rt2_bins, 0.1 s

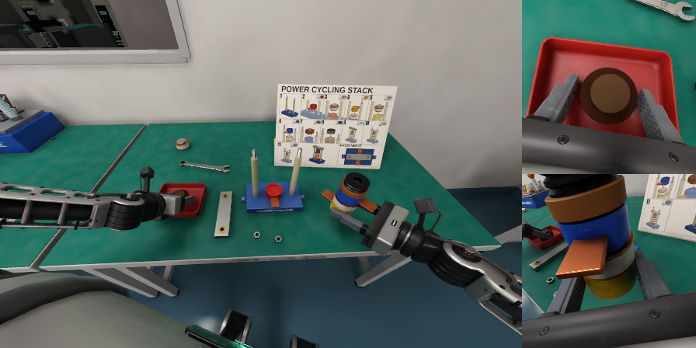R 417 -96 120, 46 87 -17, 88 -47 0, 53. L 365 381 24, 70 13 -70, 18 -98 0, 70. Base. Head 17 46. Camera 117 24 490, 66 21 -72, 30 -95 0

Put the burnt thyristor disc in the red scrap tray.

0 128 128 128 128 128 128 155 128 128 128 128 128 128 87 128 128 128 128 128
